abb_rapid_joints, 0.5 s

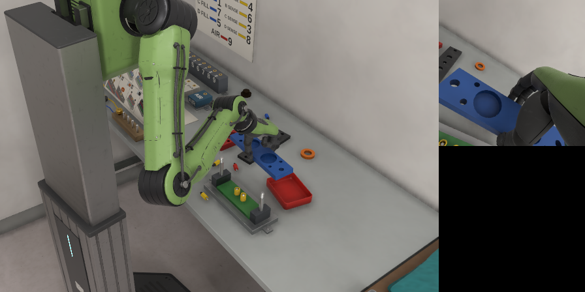R joints -33 26 137 -65 35, 321 -247 232, 8 -1 -100, 97 -22 8, 52, tips 15 13 124, 24 80 125, 6 80 125, -10 43 56. Torso joints 921. Base. Camera -546 -959 1085, 56 57 -60, 72 -69 2
MoveAbsJ [-32.9,26.5,137.4,-65.3,35.2], vmax, fine, tool0;
g_MoveTo 52.2;
Set_thumb [14.7,12.8,124.5];
Set_index [23.9,79.9,125.4];
Set_middle [6.1,80.1,125.4];
Set_ring [-9.9,43.3,56.0];
Set_torso [920.7];
Set_base [0.0,0.0,0.0];

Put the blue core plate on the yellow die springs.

MoveAbsJ [-32.2,9.0,126.3,-58.3,16.1], vmax, fine, tool0;
g_MoveTo 37.3;
Set_thumb [16.8,41.6,118.5];
Set_index [22.8,66.2,123.3];
Set_middle [5.8,66.4,122.3];
Set_ring [-9.9,42.8,55.9];
